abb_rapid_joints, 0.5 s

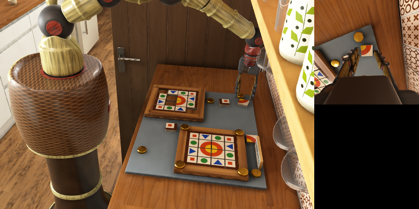R joints -6 61 19 45 0 55 -56, 820 89 63, 0 0 -100, 88 -47 0, 52. Torso joints 417. Base. Camera 385 -1160 843, 2 83 -55, 100 -2 0
MoveAbsJ [-6.4,61.0,18.6,45.0,-0.1,55.3,-55.7], vmax, fine, tool0;
g_MoveTo 52.0;
Set_torso [416.6];
Set_base [0.0,0.0,0.0];

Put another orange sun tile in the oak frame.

MoveAbsJ [-6.4,62.8,18.7,44.1,-0.2,54.2,-55.2], vmax, fine, tool0;
Set_base [-0.1,-0.2,0.0];
